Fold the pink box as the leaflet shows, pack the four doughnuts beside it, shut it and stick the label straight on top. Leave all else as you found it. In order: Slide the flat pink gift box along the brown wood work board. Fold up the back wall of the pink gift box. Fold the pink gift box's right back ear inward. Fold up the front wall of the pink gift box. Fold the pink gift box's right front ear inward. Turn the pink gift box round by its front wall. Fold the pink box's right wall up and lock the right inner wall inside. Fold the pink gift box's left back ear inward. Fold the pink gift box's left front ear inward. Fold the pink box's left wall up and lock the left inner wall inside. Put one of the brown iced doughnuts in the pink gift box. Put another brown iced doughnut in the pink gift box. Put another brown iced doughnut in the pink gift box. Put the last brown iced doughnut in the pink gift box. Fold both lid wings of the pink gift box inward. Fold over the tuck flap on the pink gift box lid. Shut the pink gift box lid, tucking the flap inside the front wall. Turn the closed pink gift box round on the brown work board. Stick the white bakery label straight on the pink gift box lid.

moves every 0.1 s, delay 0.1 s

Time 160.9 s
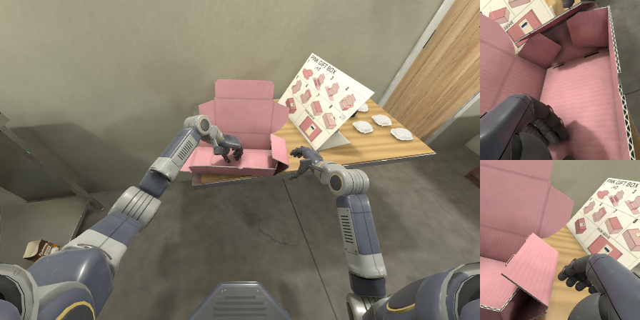C549 R549631357460586533524475594082t515499625i521596626m504595625r488596622l473595607e573632249 L492645378500600500411500455022t516472624i521435625m504435625r488432622l473430609e434606301 E500549

R494509500499511503500 Lt500491498i500504499
R498503500 Lt500492499i500503500
R500501500 Lt500495499i500502500
Lt499497500i500499500m500499500
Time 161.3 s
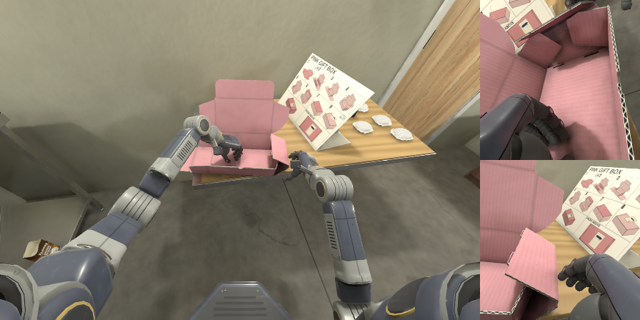C549 R547634357462585537537477590082t515499625i521596626m504595625r488596622l473595607e566634246 L492645378500600500411500455019t516470623i521438625m504435625r488432622l473430609e434606301 E500549

Lt499499500i500498500
Lt499500500
R500500501 Li500498501
R501501502 Lt499501501
Lt499498500
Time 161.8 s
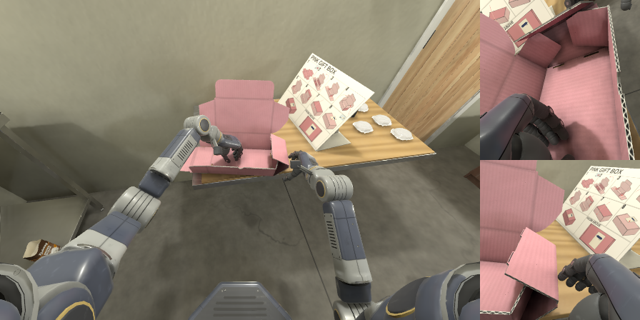C549 R547634358462585537537477590082t515499625i521596626m504595625r488596622l473595607e566634246 L492645378500600500411500455020t516471623i521437624m504435624r488432622l473430609e434606301 E500549

Li500498500
hold
Lt499499500
R497500500499503500500 Lt499498500
R491500500498510499500 Lt500495499i500501500m500501500
R487499499497515498500 Lt500493499i500502500
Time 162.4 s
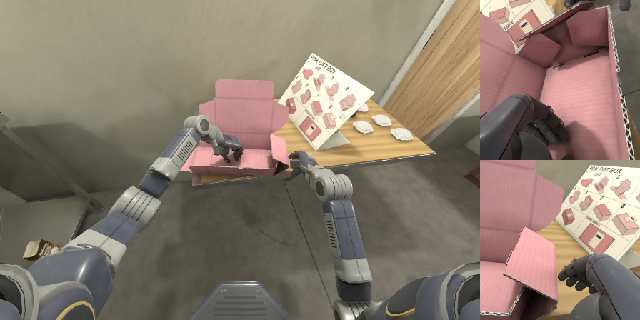C549 R547634358462585537538478590082t515499625i521596626m504595625r488596622l473595607e566634246 L492645378500600500411500455020t516471623i521436624m504434625r488432622l473430609e434606301 E500549

R486499499497517499500 Lt500492499
R487500501497517499500i500499500 Lt500493499
R487500501497516499500 Lt500495499i500501500
R490499505498512499500 Lt499498499i500499500
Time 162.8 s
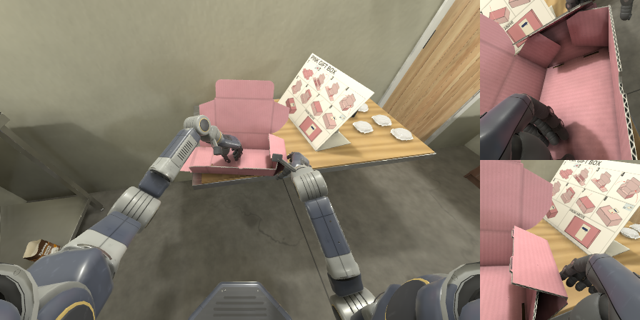C549 R542634358474587541558481579082t515499625i521596625m504595625r488596622l473595607e567633252 L492645378500600500411500455018t516469623i521438624m504435625r488432622l473430609e434606301 E500549

R495498511498505500500i500498500e511492525 Lt499499500i500498500m500499500
R498499515499499501500e512492520 Lt499500501i500497501
R499499515499497501500 Lt499499501i500498501
R499499513500495501500t501500500 Lt500496499i500500501
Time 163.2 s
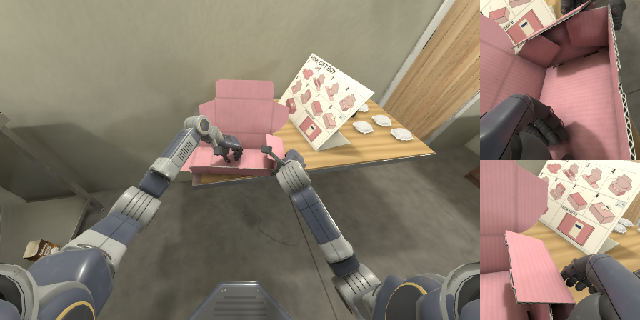C549 R539634362478589541566482573082t514498625i521595625m504595625r488596622l473595607e571630262 L492645378500600500411500455019t516470623i521437624m504435624r488432622l473430609e434606301 E500549

R497499508501491501500t502501500 Lt500497499i500499500
R497500504502489501500t503502500 Lt500498500
R497500503503489502500i501501500 Lt500499500i500498500
R496500503503488501500t503503500 L500509498t500496500i500499501
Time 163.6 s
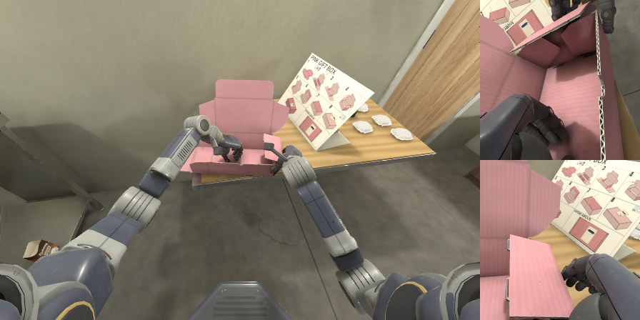C549 R538634365472588539557483580083t513497624i521595625m504595625r488596622l473595607e573629263 L492645378500600500411500455020t516471623i521437624m504434624r488432622l473430609e434606301 E500549

R496500503503487501500t504503500 Lt500495499i500501500m500501500
R496500503502488501500 Lt500494499
R497500503501490501500t504503501 Lt500495499
R497500502501494500500t503503501 Lt500497500i500499501
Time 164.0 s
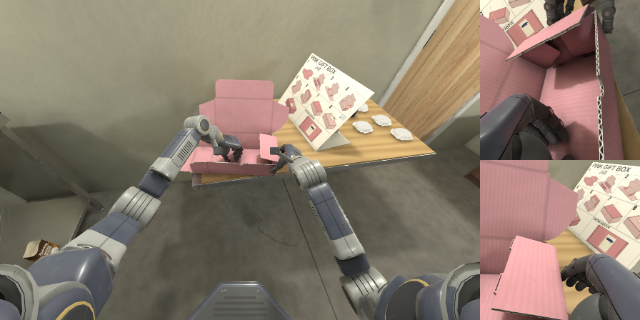C549 R536633366464586536542480589083t515497624i521595625m504595625r488596622l473595607e574630260 L492645378500600500411500455019t516470623i521437624m504435624r488432622l473430609e434606301 E500549

Lt500498500m500499500
R499500500500499500500t502504501 Lt500499500i500498500
Li500497500
Lt500500501m500499501
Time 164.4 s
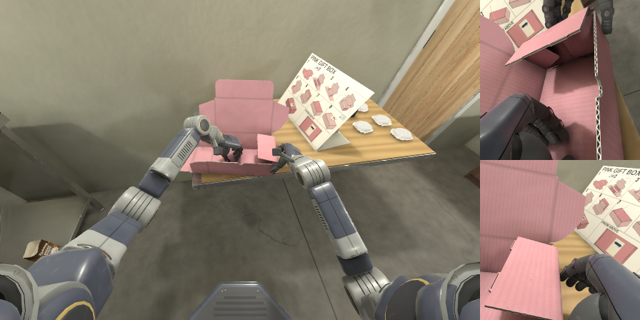C549 R536633367461585535536479591082t515498624i521595625m504595625r488596622l473595607e575630260 L492645378500600500411500455020t516471624i521437625m504435624r488432622l473430609e434606301 E500549

Lt500499501i500498501
R499498500502500503500i502501501 Lt500494499i500501500m500501500
R499495498506499507500
R499493498509496509500 Lt500496499i500501500
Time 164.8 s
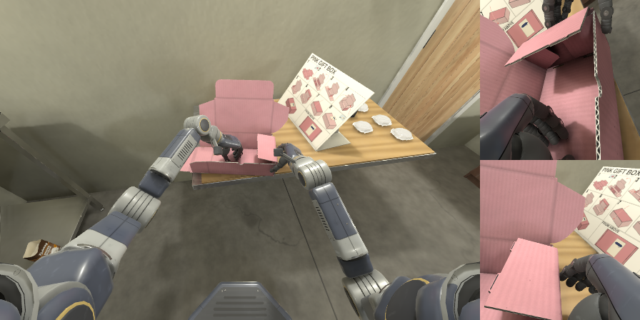C549 R536633366459583536537479591083t516498624i521596626m504595625r488596622l473595607e575630259 L492645378500600500411500455020t516471624i521436625m504435625r488432622l473430609e434606301 E500549

R499493499508494510500i501499500e498503484 Lt500498500i500500501m500499500
R499494500506491511500t500505501i500499500m500499500r500496500l500498501 Lt500499500
R498497501504489510500t499510501i499496501m500497500 Li500499500
R499499502503491507500t500515501i499494501m500496500 Lt499500500
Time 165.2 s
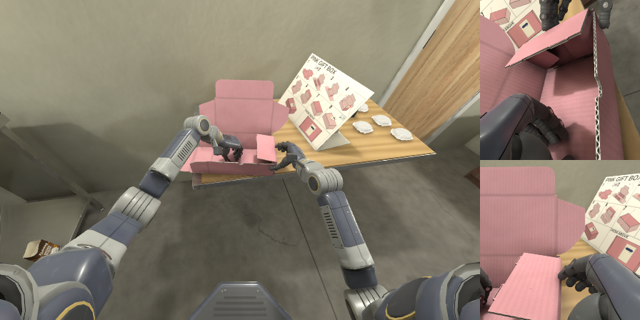C549 R535629366443571540531474592081t516500625i522597626m504595625r488594622l473594607e574631252 L492645378500600501411501455021t516471624i521437625m504434625r488432622l473430609e434606301 E500549

R500500501501495504500 Li500498500
Rt500510500r500498500l500499500
Rt500506500i500498500 Lt500497500i500500501m500501500
R499500501t500503500i500499500m500499500 Lt500495499i500501500
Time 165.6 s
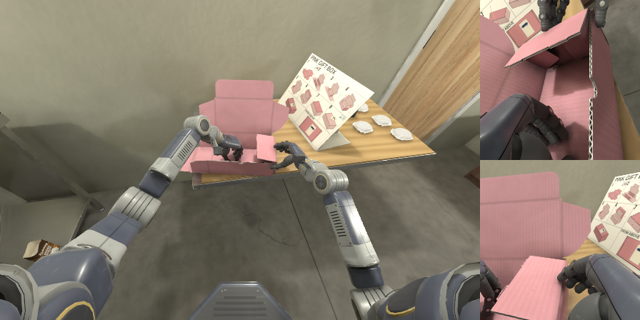C549 R534629366437568537526473593074t515505625i521594626m504593625r488592622l473592608e577631252 L492645378500600500411500455021t515471623i521436625m504434625r488432622l473430609e434606301 E500549

Rt500501500i500501500m501500500
Rt500500499 Lt500496500
R499501500t500499500i500502500m501501500 L498498497500497498500t500497500i500499500m500499500e494502497
R499501499i500501499r500499500l499499501 L497478495500491495500t500502500i500496500m500496500r500497500l500497500e488504494
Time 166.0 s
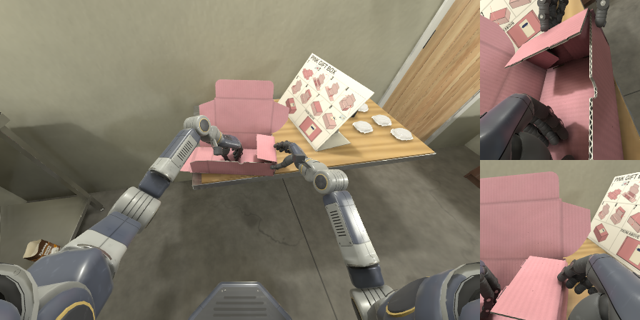C549 R534629367437568537526473593076t515503625i521595626m504593625r488591622l473592608e577630252 L492645378500600500411500454020t515470624i521436625m504435625r488432622l473430609e434606301 E500549

R499500497i500500499m500499500r500498500 L496458495500487491500t500510501i500491501m500492501r500494500l500494500
Rt500501500m500499500 L496449493500486491500t500512501i500491501m500492501r500493500l500493500
L497449494500485491500
L498450497501485491500
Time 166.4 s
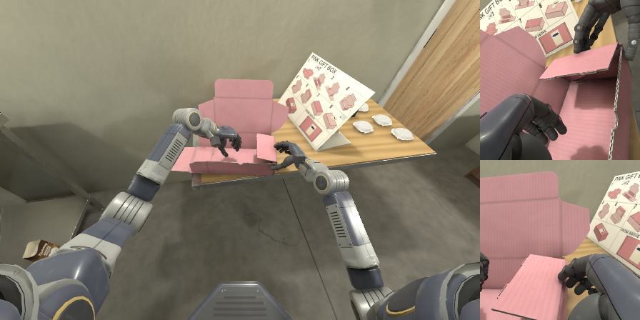C549 R534629365437568537526474593078t515502625i521596625m504593625r488589622l472592608e576631251 L491627375512599501422510438037t515479624i521427626m504427626r488426622l473424609e429608297 E500549

L499450501501486491500t500501500
Rt500500499 L501451505500486491500
L504452509500486491500e501484513
Rl500499500 L506453514500486491500
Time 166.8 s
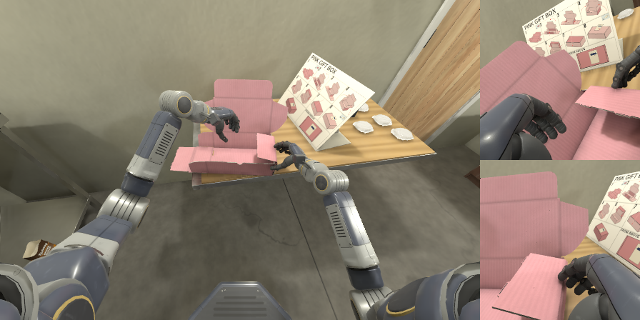C549 R534629365437568537526474593078t515502624i521596625m504593625r488589622l472591608e576631251 L491606377525597506440520423040t515481624i521426626m504426626r488425622l473423609e428605299 E500549

Rt500502500i500499500m500498500r500499500 L508455518500485491500
Rl500499500 L510457520500485491500
L511459524500486491500
L513463530501486491500
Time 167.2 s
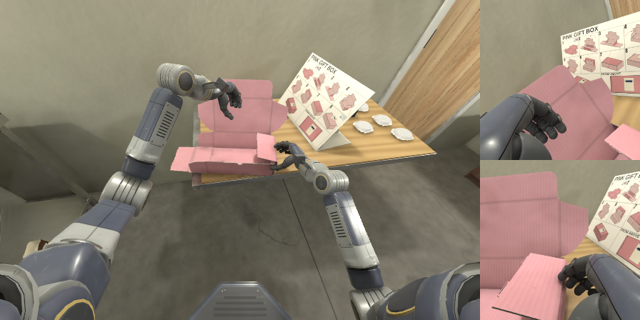C549 R534629365437568537526474593078t515501624i521595625m504592625r488588622l472590609e576631251 L496586385535593513461527412040t515481624i521426626m504426626r488425622l473423609e431597306 E500549

L515472535501485492500
L518482540501485492500
L519493544501486491500
L520503545501485491500e527480508
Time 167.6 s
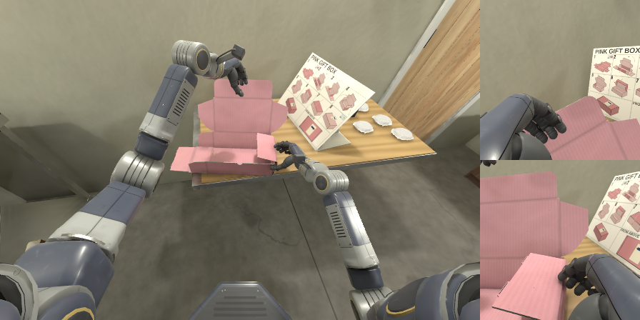C549 R534629365437568537526474593077t515501624i521595625m504592625r488588622l472590609e576631251 L503575402543588521484531406040t515481624i521426626m504426626r488425622l473423609e440586312 E500549

L519508544501485491500
L518509542501486492500
L515513533501488494500
L507523509501493497500
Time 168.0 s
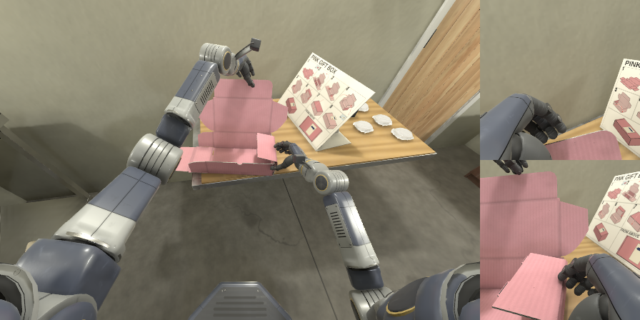C549 R534629365437568537526474593077t515501624i521595625m504592625r488588622l472590609e576631250 L512578421549582531508531405040t515481624i521426626m504426626r488425622l473423609e453575315 E500549

L500526487502498499500
L495512472503500500500
L496494463504500500500
R499501499 L497491462503500499500
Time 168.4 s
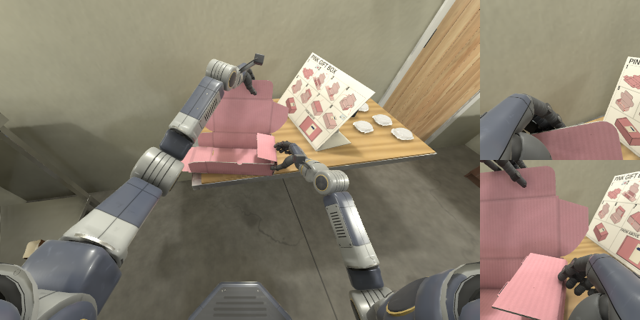C549 R534629365437568537526474593077t515501624i522595625m503592625r488588622l472590609e576631250 L513584416549580536512534407040t515481624i521426626m504426626r488425622l473422609e452584313 E500549

L497492464503500499500l499501501e484522490
R499502500 L497495466504500500500l499502501e485520490
R498502500 L497496466504500500500
R498503499 L498497466503500499500
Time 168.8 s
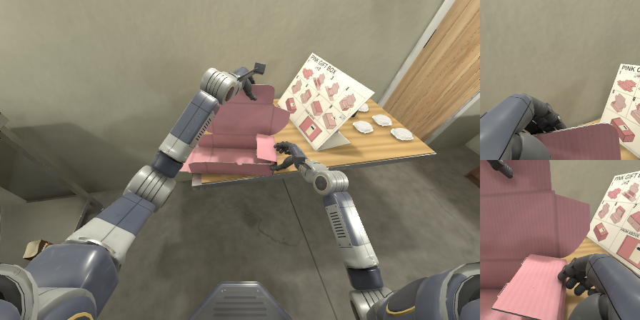C549 R534629366436568537526473593077t516502624i522595625m504592625r488588622l472590609e576631251 L512580401549577541512540409040t515481624i521426626m504426626r488425622l473423610e445595309 E500549

R498503499 L498498470503500499500l499501500
L498499483
L499500495
Ll500499500
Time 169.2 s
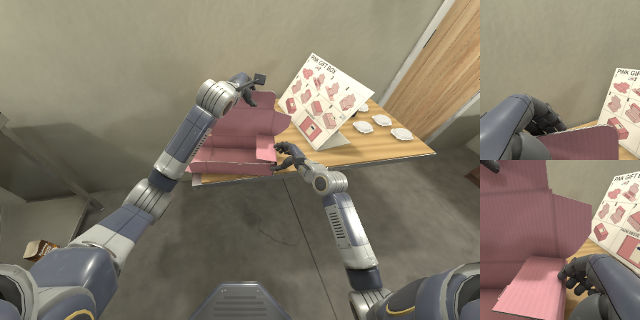C549 R534630366437568538526473593077t516502624i523596625m504592625r488588622l472590609e575631250 L511580391550575544513543411040t515481624i521426626m504426626r488425622l472424610e442603304 E500549

hold
Ll500499499
L499499499
hold
L499499500
hold
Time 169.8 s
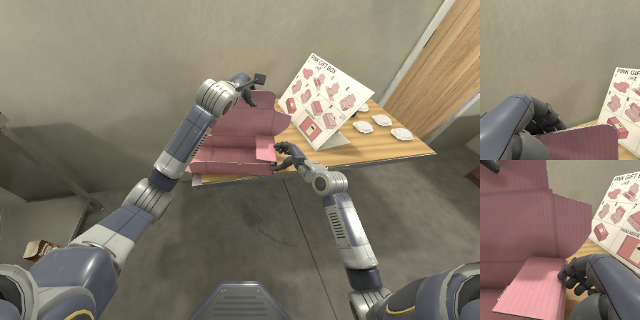C549 R534630366437568538526473593077t516502624i523596625m504592625r488588622l472590609e575631250 L511580391550575543513543411040t515481624i521426626m504426626r488425622l472423609e442602304 E500549

Ll500500501
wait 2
R498502500
R496503500
R496504501
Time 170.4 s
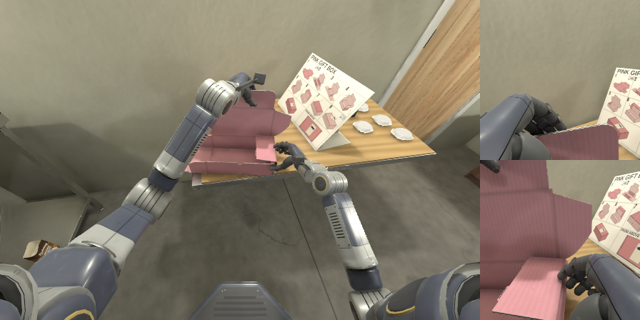C549 R534630366436567538526473593077t515502624i523596625m504592625r488588622l472590609e575631250 L511580391550575543513543411040t515481624i521426626m504426626r488425622l472423610e442602304 E500549

R496506501 Ll500501499
R497507501
R498507500
R498508500
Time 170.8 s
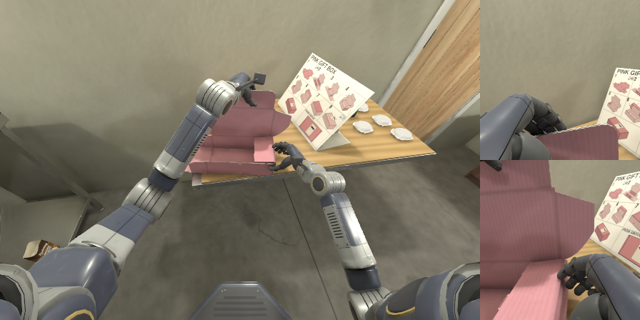C549 R533630366436567538526472593077t515502624i524596625m504591625r488588622l472590609e575631251 L511580391550575543513543411040t515481624i521426626m504426626r488425622l472424609e442602305 E500549

R499509500 Ll500500501
R499509500
hold
Ri496497501
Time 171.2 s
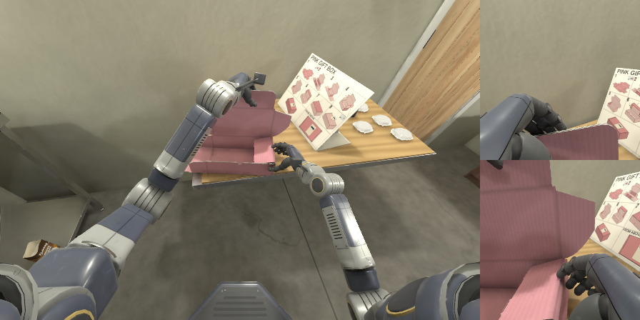C549 R533631366436567539526471592078t515502624i525597625m504591625r488588622l472590609e574631250 L511580392550575543513543411040t515481624i521426626m504426626r488425622l472423609e443602305 E500549

hold
hold
R499508501498499502500 Ll500500499
R499508501498498505500
R498508501498497506500
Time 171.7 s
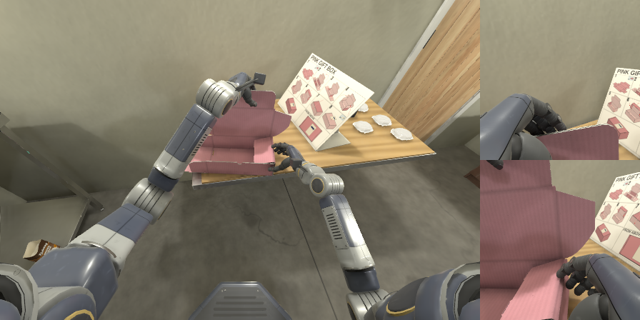C549 R533631366435566539526471592078t515502624i525597625m504591625r488588622l472590609e574632250 L511580392550575543513543411040t515481624i521426626m504426626r488425622l472423609e443602305 E500549

R498508501498497507500
R497508500498498505500 L498487506l500500501
L495470514t500498500i500503500m500503500r500502500l500503501
L490469505501506501500t500495500i500506500m500506500r500505500l500506500
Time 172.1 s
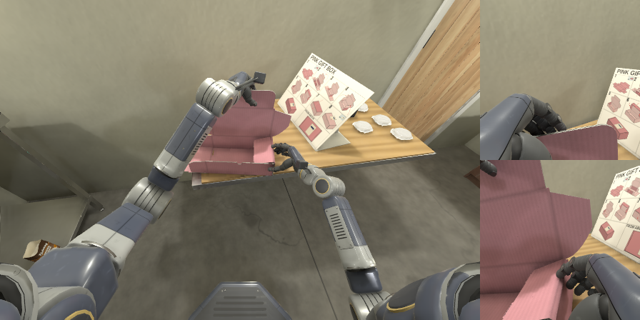C549 R533632367429559538526472592078t516501624i526597625m503591625r488588622l472590609e575631249 L511578393550575543513543411040t515481624i521426626m504426626r488425622l472423609e443601306 E500549

L486482487503512502500t500495500i500506500r500505500l500504500
R497507500497499500500 L479493471503516503500t500495500i500506500m500506500r500505500l500505500
L475498461503517503500t500496500i500506500m500506500r500505500l500505500e467514486
L478513464503517503500t500496500i500506500m500506500r500505500l500505500
